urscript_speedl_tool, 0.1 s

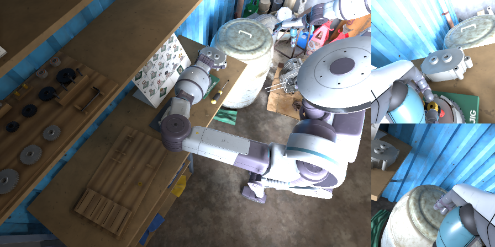R 561 1033 1072, 1 100 0, -68 0 73, 119, tips 21 -14 152, 30 130 154, 6 130 155. L 65 1085 864, 0 100 0, 5 0 -100, 8, tips 24 -38 133, 26 -79 136, 9 -54 93. Base. Camera 1185, -5 90 43, 100 5 0

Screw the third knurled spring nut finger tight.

speedl(in_tool([0.000, 0.000, 0.000, 0.00, 0.00, 0.00]), a=5) # right
rq_move(0) # right
set_thumb([0.000, 0.000, 0.000]) # right
set_index([0.000, 0.000, 0.000]) # right
set_middle([0.000, 0.000, 0.000]) # right
speedl(in_tool([-0.001, 0.001, -0.005, -0.02, 0.00, -1.78]), a=5) # left
rq_move(238) # left
set_thumb([0.000, 0.000, 0.000]) # left
set_index([0.000, 0.000, 0.000]) # left
set_middle([0.000, 0.000, 0.000]) # left
set_base([0.000, 0.000, 0.00])
